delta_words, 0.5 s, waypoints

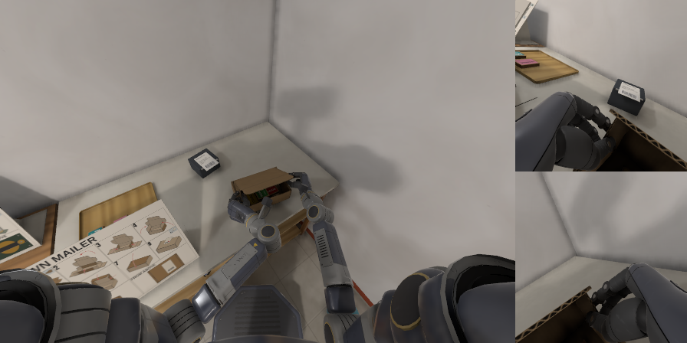R 133 612 465, -64 52 56, 57 -17 81, 0, tips 21 39 124, 27 56 127, 6 49 124, -10 43 56, -22 42 51. L -70 614 373, 1 54 84, 98 16 -11, 0, tips 22 -42 123, 28 -60 127, 4 -51 124, -12 -47 120, -28 -50 109. Base. Camera 725, 0 77 64, 100 0 0

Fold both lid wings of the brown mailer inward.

R left 6 down 4 near 1 tipnear 1 ccw 2t490514495i495485495m500501501r500500500l501499501 L right 5 down 2 away 2 tipnear 1 cw 1 open 2t500503500i500497500m500497500r500497500l500497500 B500500500
